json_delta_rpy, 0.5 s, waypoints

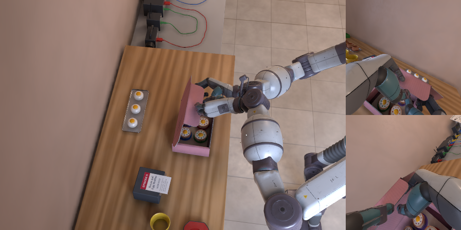R 731 -69 175, 78 57 -27, 59 -81 2, 22, tips 22 30 153, 22 92 156, 9 54 93. L 696 -11 230, 46 -58 -67, -79 -62 -1, 16, tips 21 -30 153, 23 -79 154, 9 -54 93. Base. Camera 696 956 1582, 7 -55 -83, -99 -12 -1

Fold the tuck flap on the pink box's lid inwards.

{"right": {"position": {"x": -4.1, "y": -104.3, "z": 4.7}, "rotation": {"roll": -6.0, "pitch": 8.8, "yaw": 14.6}, "grip": 0.17, "thumb": {"thumb_x": 0.1, "thumb_y": -0.1, "thumb_z": 0.0}, "index": {"index_x": 1.0, "index_y": -5.6, "index_z": -1.0}, "middle": {"middle_x": 0.0, "middle_y": 0.0, "middle_z": 0.1}}, "left": {"position": {"x": 12.5, "y": -0.9, "z": -17.1}, "rotation": {"roll": -0.7, "pitch": 0.0, "yaw": 6.4}, "grip": 0.17, "thumb": {"thumb_x": -0.1, "thumb_y": 0.1, "thumb_z": 0.0}, "index": {"index_x": -2.1, "index_y": -8.8, "index_z": 0.8}, "middle": {"middle_x": -0.5, "middle_y": 0.0, "middle_z": -0.1}}, "base": {"forward": 0.1, "left": 0.1, "turn_left": 0.0}}
